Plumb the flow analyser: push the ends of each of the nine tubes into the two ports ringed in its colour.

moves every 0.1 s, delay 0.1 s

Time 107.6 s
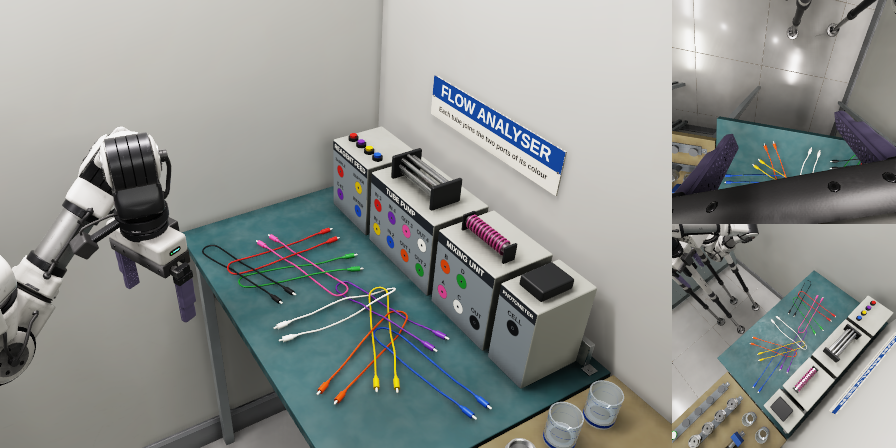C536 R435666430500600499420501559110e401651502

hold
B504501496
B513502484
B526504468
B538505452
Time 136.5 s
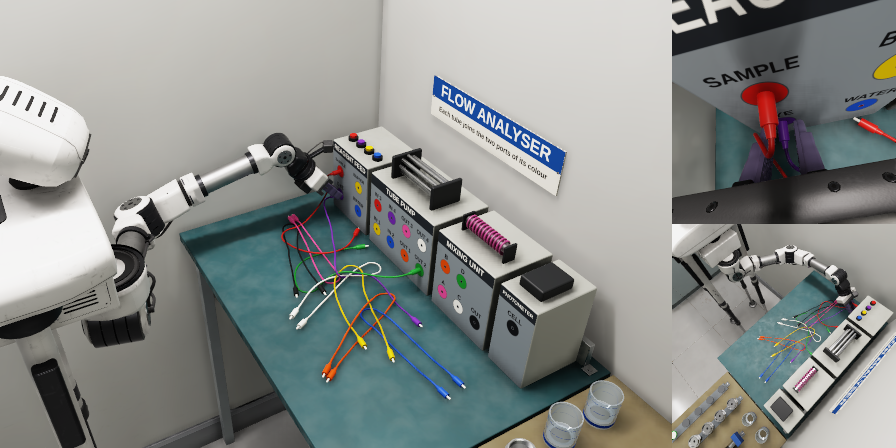C536 R499741618559574533549500413023e388719555

hold
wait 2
R494495497
R487489493500501500500
R473480484500508500500
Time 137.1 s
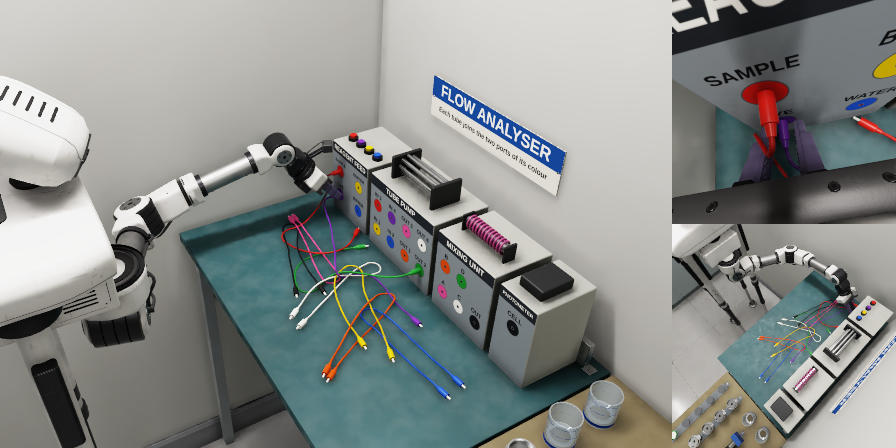C536 R498741618558574533549500413023e387718555

R461475476500515500500
R456473467500521500500e459504488
R462476459500525499500e466507488
R478485449499529499500e477510490
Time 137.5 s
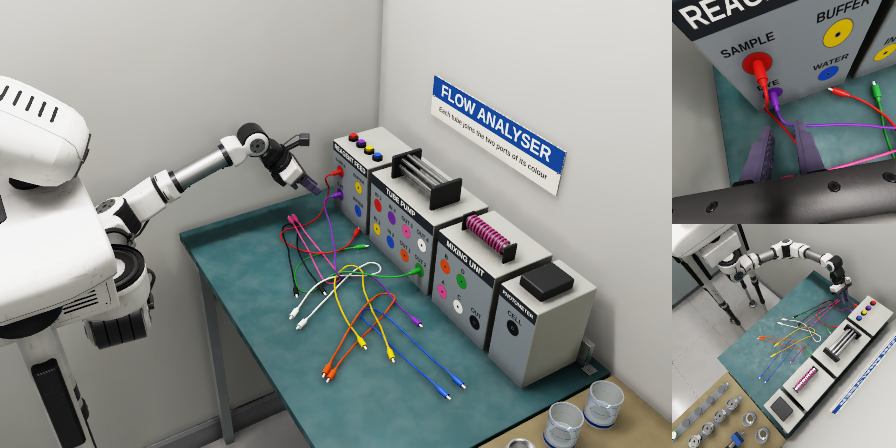C536 R484731609563574523533501406023e374718552

R493493440499531500500e492511495
R505500435499532500500
R511502435499532499500
R513504435499532499500
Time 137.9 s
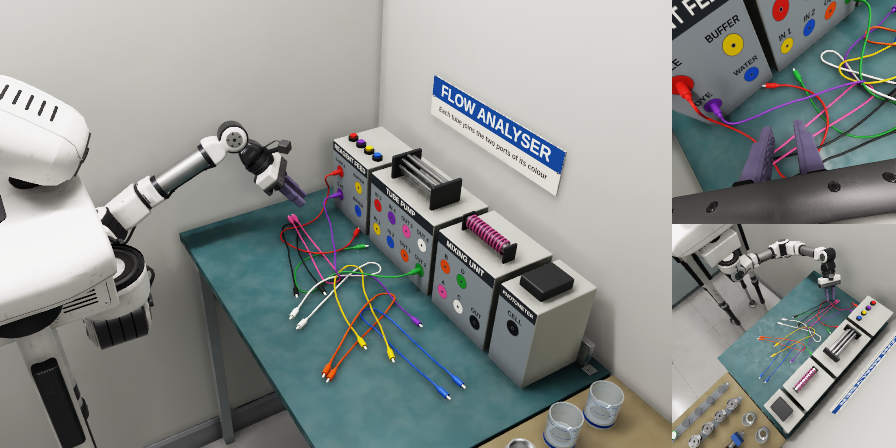C536 R479727586568574495492500400023e368723549

R514504435499532500500
R513504435499532500500
R513504435499531500500
R512504436499531499500
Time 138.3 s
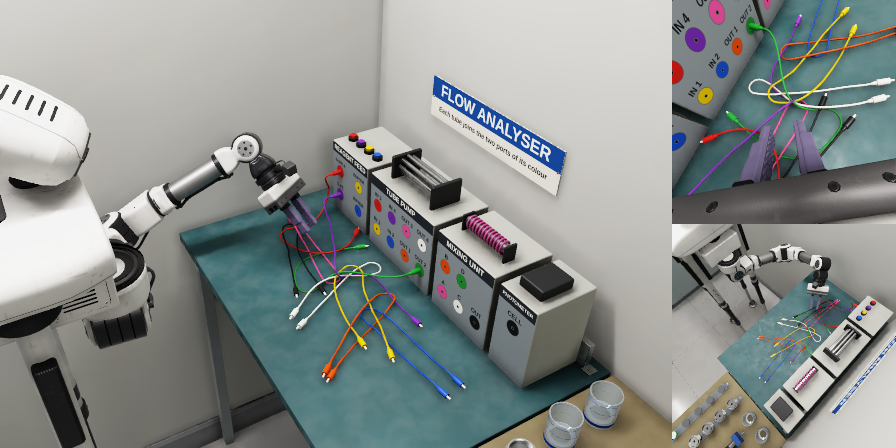C536 R485729559559573466450500414023e374727551

R512504437499531499503
R512505437499531500500
R512504437499531500500
R512504437499530500500
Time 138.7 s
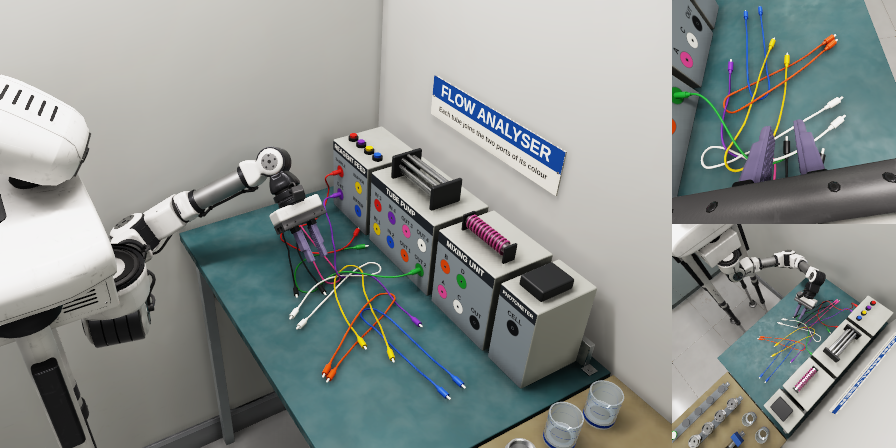C536 R490731533539572443417500444023e387729553

R512504438499530500500
R511505439499531500500
R511506441499531500500
R510513447499531500500
